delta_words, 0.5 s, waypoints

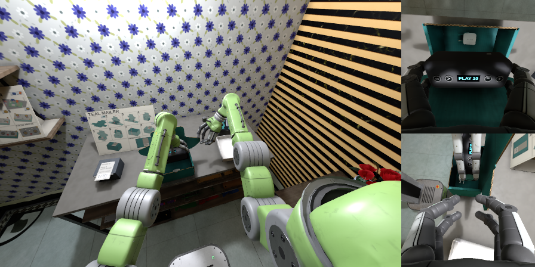R 12 557 515, -54 82 -21, -39 -2 92, 27, tips 19 -22 146, 18 22 147, -18 22 146, -18 -22 147. L -156 604 460, -4 99 13, -95 0 -30, 126, tips 18 81 142, 18 -82 141, -18 -81 142, -18 82 141. Base. Camera 1570, 0 70 71, 100 0 0

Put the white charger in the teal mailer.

R left 6 down 2 away 52 tipnear 2 cw 6 tipleft 1 open 1t500499500i500500500m500500499r500500499 L up 1 tipaway 0t500481507i500529509m500526508r500473508 B500500500
